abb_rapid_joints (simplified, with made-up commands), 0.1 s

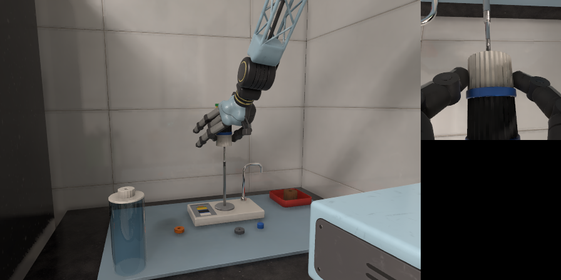R joints 2 29 5 116 11 -10 -95, 838 29 298, 72 2 -70, 5 100 8, 47, tips 0 -37 175, 30 94 176, 0 33 177, -30 95 177. Torso joints 605. Camera -33 414 415, 93 -35 -13, -36 -93 -1
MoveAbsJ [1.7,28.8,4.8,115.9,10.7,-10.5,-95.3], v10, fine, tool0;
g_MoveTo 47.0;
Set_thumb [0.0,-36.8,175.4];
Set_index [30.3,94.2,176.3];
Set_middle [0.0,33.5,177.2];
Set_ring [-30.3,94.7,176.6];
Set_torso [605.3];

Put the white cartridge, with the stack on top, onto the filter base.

MoveAbsJ [2.3,30.7,5.4,116.3,9.9,-12.8,-94.9], v80, fine, tool0;
g_MoveTo 32.4;
Set_thumb [0.0,-17.3,170.4];
Set_index [30.3,94.0,176.3];
Set_middle [0.0,4.5,168.1];
Set_ring [-30.3,94.6,176.6];
